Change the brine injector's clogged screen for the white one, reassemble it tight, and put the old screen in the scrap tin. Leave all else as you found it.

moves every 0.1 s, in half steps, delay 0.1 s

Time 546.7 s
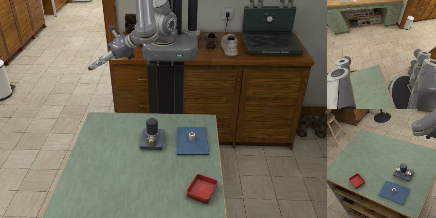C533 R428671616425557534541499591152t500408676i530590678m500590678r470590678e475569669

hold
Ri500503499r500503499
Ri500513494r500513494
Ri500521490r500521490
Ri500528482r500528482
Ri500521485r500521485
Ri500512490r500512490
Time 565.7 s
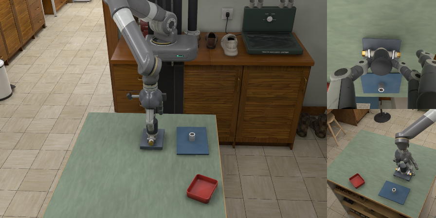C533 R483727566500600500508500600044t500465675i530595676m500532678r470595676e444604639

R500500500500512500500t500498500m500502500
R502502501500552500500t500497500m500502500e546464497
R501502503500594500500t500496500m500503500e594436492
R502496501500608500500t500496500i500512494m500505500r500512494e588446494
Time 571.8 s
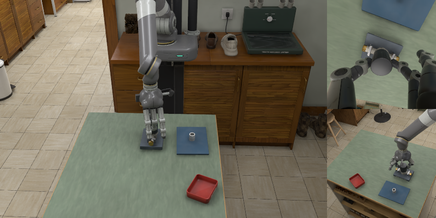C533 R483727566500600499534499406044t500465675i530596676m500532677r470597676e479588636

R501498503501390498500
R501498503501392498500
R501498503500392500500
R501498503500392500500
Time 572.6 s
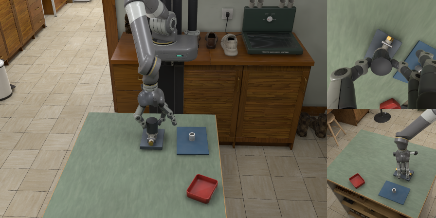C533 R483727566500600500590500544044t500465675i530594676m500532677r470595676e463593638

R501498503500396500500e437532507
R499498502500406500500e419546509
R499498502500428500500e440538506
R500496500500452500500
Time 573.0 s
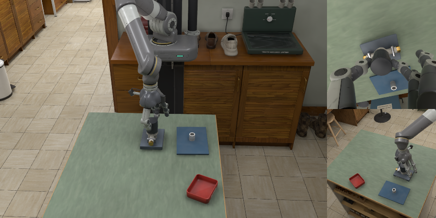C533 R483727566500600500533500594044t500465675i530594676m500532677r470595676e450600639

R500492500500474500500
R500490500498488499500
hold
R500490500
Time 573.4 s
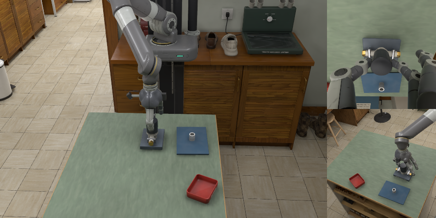C533 R483726566500600500509500600044t500465675i530594676m500532678r470595676e446602640

hold
hold
R499500502
hold
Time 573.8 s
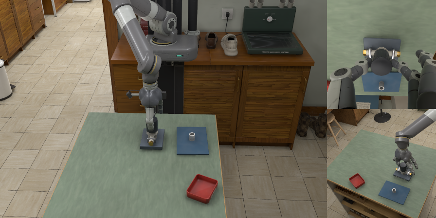C533 R483725566500600499508501600044t500465675i530594676m500532678r470595676e447601640

R500494500500508500500
R500488500502518501500
R502476501502534501500
R500464500500550500500
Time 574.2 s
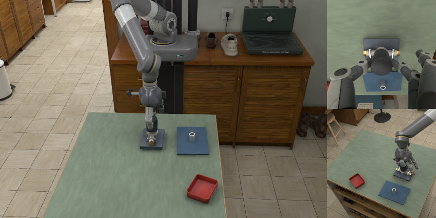C533 R483724566500600500515500599044t500465675i530594676m500532678r470595676e447600640

R498454499500566500500
R497450503500576500500
R495454507500584500500e518466524
R489462513500590500500
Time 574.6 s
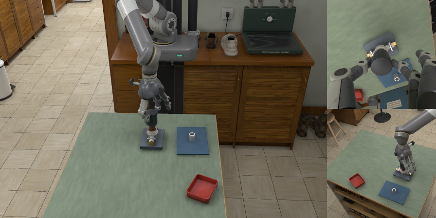C533 R483714566500600500559500581044t500465675i530594676m500532678r470595676e452593644

R480474518500596500500
R475484525500600500500
R474496528500604500500
R471504530500606500500
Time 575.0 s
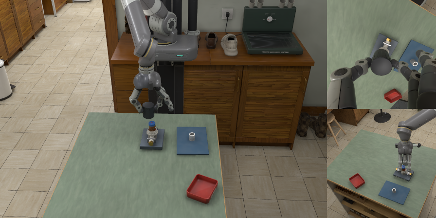C533 R479708570500600500598500520044t500465675i530594676m500532678r470595676e457586650

R469512529503606499500
R469518529501606498500e513488511
R470522531500606500500e513488510
R470524531500608500500e517488507
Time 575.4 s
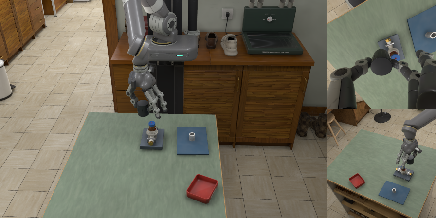C533 R472711576500600500581500441044t500465675i530594676m500532678r470595676e461581654

R471530530500608500500e517492500
R471538530502606501500e515498495
R471544530500604500500e511502489
R474550528500600500500e508506484
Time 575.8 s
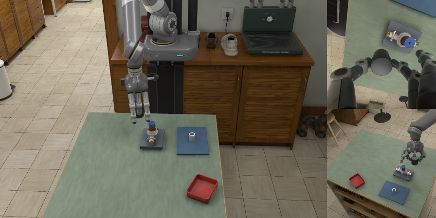C533 R467717582500600500521500402044t500465675i530594676m500532678r470595676e464580654

R478556524500584500500e506514474
R482562519499564502500e502520468
R487560512499540502500
R495554507500518500500
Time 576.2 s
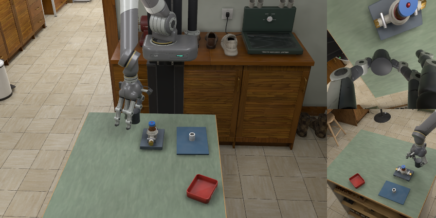C533 R461730588500600500448500414044t500465675i530594676m500532678r470595676e465583648

R499542502500506500500
R500530500
R499516502
R500506500
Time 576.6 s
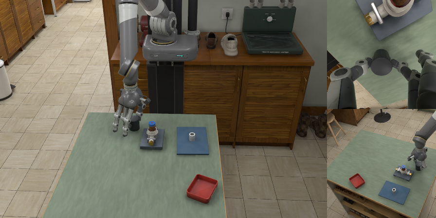C533 R460740589500600501441501419044t500465675i530594676m500532678r470595676e464588642

R500502500
hold
hold
R500502500500502500500t500514496m500478494
Rt500502499m500496499
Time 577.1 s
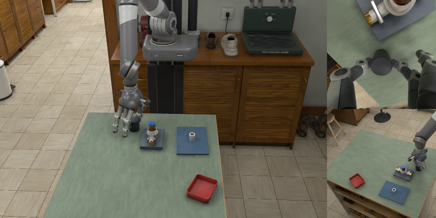C533 R460741589500600500441500419044t500465675i530594676m500532678r470595676e464589642

R500500500t500499500m500501500
R500496500t500498500m500502500
R500484500t500497500m500503500
R503468499t500497500
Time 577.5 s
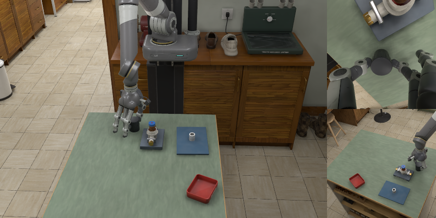C533 R460741589500600500441500420048t500463675i530594676m500534678r470595676e464588642

R506452496500506500500t500497500m500502500
R511444489498516499500t500499500i500507497m500502500r500507497
R523444479493534497500t500499500i500518490r500517491
R534450468486550497500i500520489r500517491
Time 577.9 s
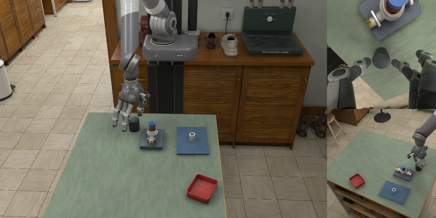C533 R461731588500600499436499423054t500460675i530595676m500537678r470596676e467583647

R541460462475560492500i500519488m500501500r500516490
R543470461465562486500i500514489r500513490
R541478467458556481500i500509492r500511491
R538486470455546478500i500506495r500509493
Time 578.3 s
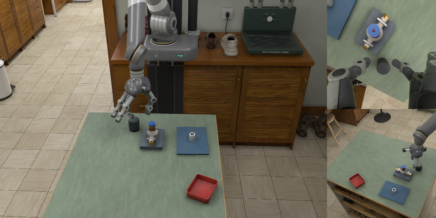C533 R470722580502598481410494458055t500460675i530618663m500538678r470616665e474577654

R530492473456528481500i500504497
R524494477461514485500
R524496477465504486500e414526516
R524498477464496488500r500502498e407538507
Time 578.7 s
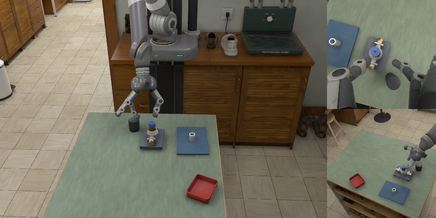C533 R477719573507587451402498483055t500460675i530625657m500538678r470623658e467576659

R523500479465492491500
R517500485474492494500
R510500491484494496500
R506500496r500503497
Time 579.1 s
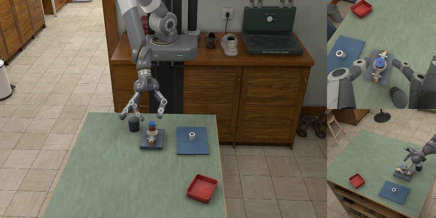C533 R482719568514573433402500479055t500460675i530625657m500538678r470623659e452583660

hold
hold
R502504501t500504500m500495500r500502498
R500508500
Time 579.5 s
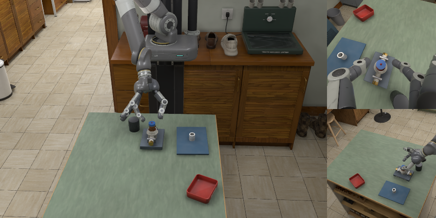C533 R482719568515571431402500478055t500460675i530625657m500538678r470622659e449584660

R500516500
R500524500498500499500t500504500m500496500
R500528500t500504500m500496500
R500526500t500504500m500496500
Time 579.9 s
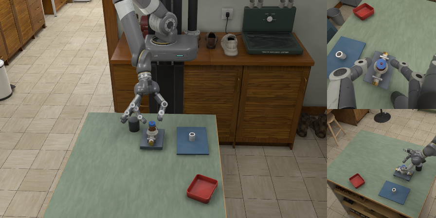C533 R482722568516571431402500478046t500463675i530625657m500533678r470622660e447587657

R500520500t500504500m500496500
R500512500t500504500m500496500
Rt500504500m500496500
Rt500504500m500496500
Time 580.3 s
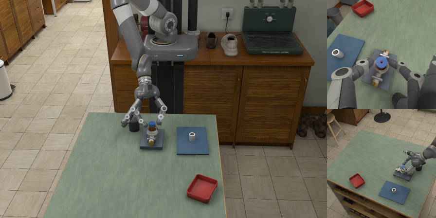C533 R482727568516570431402500478037t500468675i530625657m500529678r470622660e444591654

Rt500504500m500496500
Rt500504500m500496500
Rt500504500m500496500
Rt500504500m500496500
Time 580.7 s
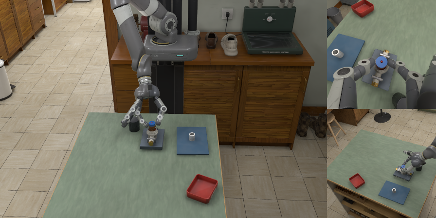C533 R482727568516570431402500478030t500472675i530625657m500525678r470622660e444591654

Rm500496500
R498498499m500495498r500502498
R498492499t500506498i500496504m500488496r500499501
R500486500t500510496i500491507m500483493r500495504
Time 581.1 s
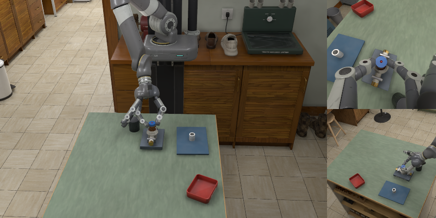C533 R482727568516570431402500478025t500474676i530625657m500522678r470621660e444591654

R504476501i500491508r500492506
R508464501500496500500t500511496i500492506m500484494r500491507
R518452503500490500500i500492506r500492506
R533446504500482500500t500511497i500492505r500492505
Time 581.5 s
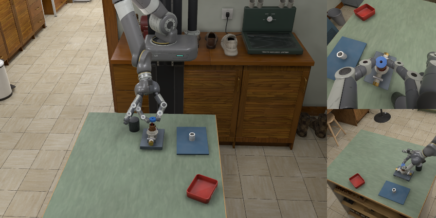C533 R484720568517570431403500476022t500475675i530615665m500521677r470613667e447587658

R554454504500472500500i500492505r500496503
R571468506500464500500i500492505
R580494505500460500500i500492505r500497502
R583522507501458498500i500492504r500499500
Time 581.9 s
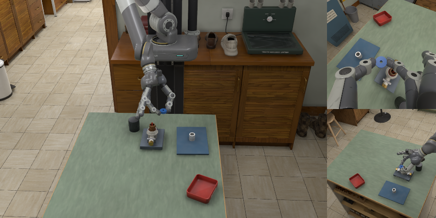C533 R495711569529571435409499459022t500475675i530606671m500521677r470609670e447583665

R580550505501460498500
R571566504499464497500
R559572504499470497500i500496502
R543570504500476500500
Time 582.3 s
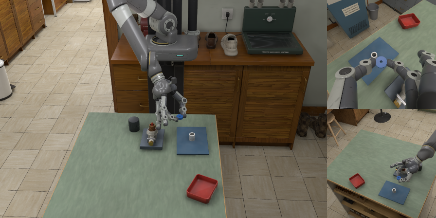C533 R514723571548570448427500432022t500475675i530598675m500521677r470602674e437596655

R529554503500486500500
R518532503500492500500
R507514503
hold
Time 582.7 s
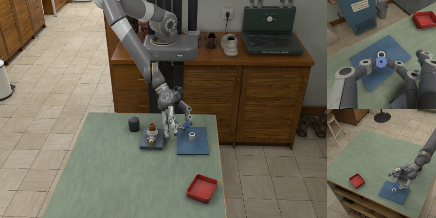C533 R520733571554570453435500424022t500475675i530595676m500521677r470602674e434608645

hold
R503500497
R507502492
R514506486
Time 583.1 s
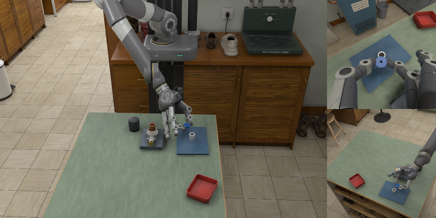C533 R520733571554570453435500424022t500475675i530595676m500521677r470602674e435609644

R520508482
R523512481502500501500
R520514482
R513514488
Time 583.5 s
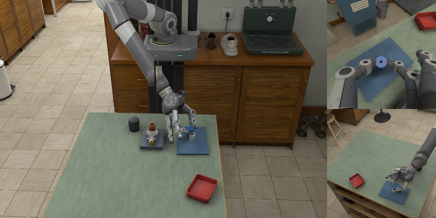C533 R525735567554571454435500424022t500475675i530595676m500521677r470602674e438610639

R507514494
R501512496
R501510498
R500508500
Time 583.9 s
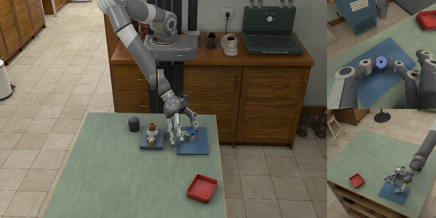C533 R526738565553571454435500424022t500475675i530595676m500521677r470602674e440612636

hold
R500502500
hold
hold
hold
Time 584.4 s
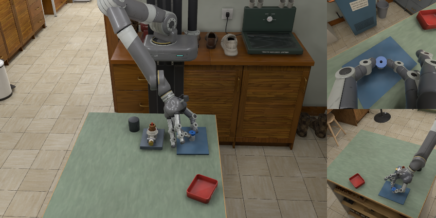C533 R526739565553571454435500424022t500475675i530595676m500521677r470602674e441613635

Rt500506498m500492498r500503498
Rt500499500m500499500r500501500
Rt500498500m500501500
R499498502t500497500m500502499
R500492500t500496500m500503500
